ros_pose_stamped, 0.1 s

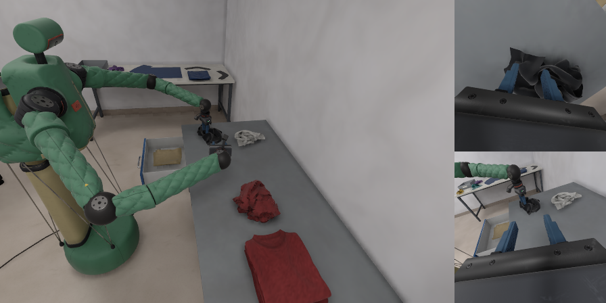R 873 -285 1126, 15 96 -24, 99 -15 0, 50. L 873 238 906, 0 0 -100, -33 94 0, 44. Base. Camera 655 -1284 1814, 21 78 -58, 97 -22 5
right_pose: {position: {x: 0.8734, y: -0.2845, z: 1.1262}, orientation: {x: -0.598, y: -0.512, z: -0.467, w: 0.403}}
right_gripper: {position: 0.0504}
left_pose: {position: {x: 0.8726, y: 0.2384, z: 0.9056}, orientation: {x: -0.169, y: 0.986, z: -0.001, w: 0.002}}
left_gripper: {position: 0.0439}
base: {forward: 0.0000, left: 0.0000, turn_left: 0.000}

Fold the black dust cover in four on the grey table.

right_pose: {position: {x: 0.8735, y: -0.2846, z: 1.1261}, orientation: {x: -0.598, y: -0.512, z: -0.467, w: 0.403}}
left_pose: {position: {x: 0.8670, y: 0.2498, z: 0.8932}, orientation: {x: -0.087, y: 0.996, z: 0.000, w: 0.002}}
